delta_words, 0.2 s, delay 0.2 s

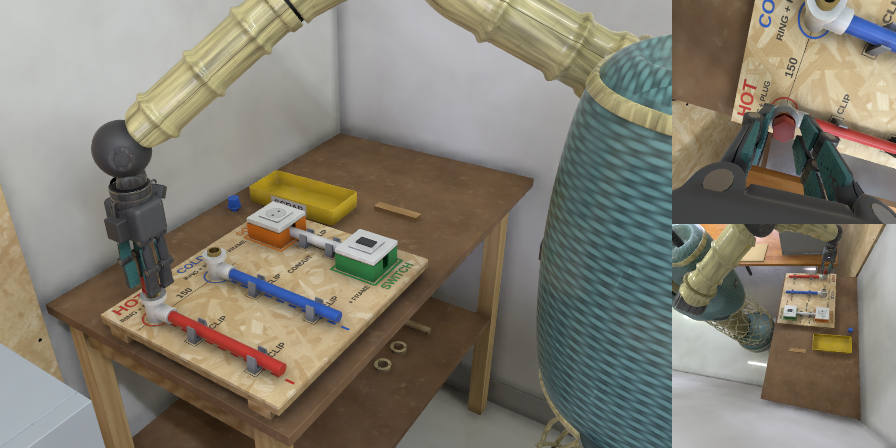R -332 615 905, 0 100 0, 84 0 -55, 37. Base. Camera 739, -2 50 87, 100 3 0

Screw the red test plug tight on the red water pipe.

R down 1 away 1 ccw 48 B500500500
